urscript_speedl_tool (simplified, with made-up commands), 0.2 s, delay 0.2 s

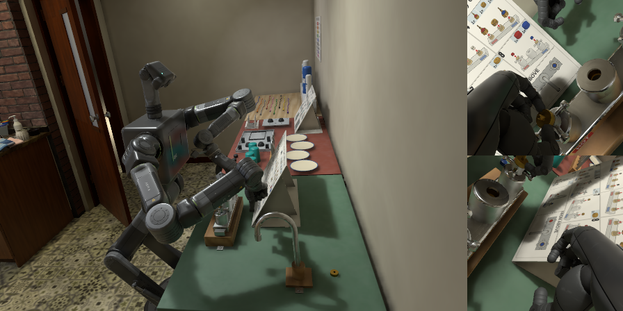R 6 622 1046, 0 100 0, 17 0 99, 23, tips 16 21 107, 16 73 108, 6 44 74, -10 40 66, -21 39 60. L -89 615 1233, 0 100 0, -89 0 45, 9, tips 18 -30 106, 18 -64 108, 7 -45 63, -10 -43 56, -22 -42 51. Base. Camera 747, -4 36 93, 99 11 0

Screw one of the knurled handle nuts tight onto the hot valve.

right: speedl(in_tool([0.000, -0.002, 0.000, 0.00, 0.00, 0.00]), a=5)
right: rq_move(194)
right: set_thumb([0.000, 0.000, 0.000])
right: set_index([0.000, 0.000, 0.000])
right: set_middle([0.000, 0.000, 0.000])
right: set_ring([0.000, 0.000, 0.000])
right: set_little([0.000, 0.000, 0.000])
left: speedl(in_tool([0.003, 0.003, 0.004, -0.02, -0.02, -0.84]), a=5)
left: rq_move(226)
left: set_thumb([0.000, 0.030, 0.010])
left: set_index([-0.005, -0.030, 0.010])
left: set_middle([0.000, 0.000, 0.000])
left: set_ring([0.000, 0.000, 0.000])
left: set_little([0.000, 0.000, 0.000])
set_base([0.000, 0.000, 0.00])
